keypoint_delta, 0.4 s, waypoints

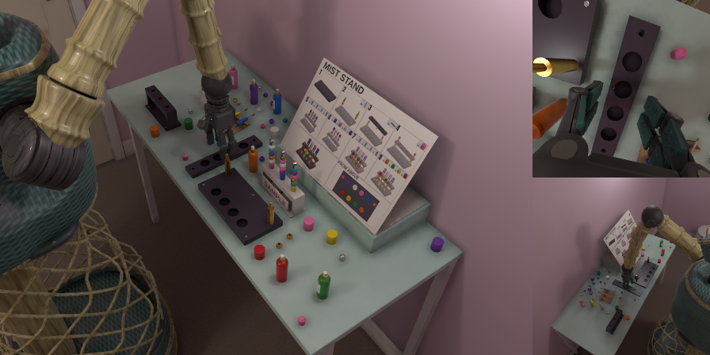R -143 1061 1196, -1 100 -1, -58 0 81, 64. Base. Camera 1901, 0 71 70, 100 0 0

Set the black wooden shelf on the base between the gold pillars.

R507539505498500505503500498 B500500500
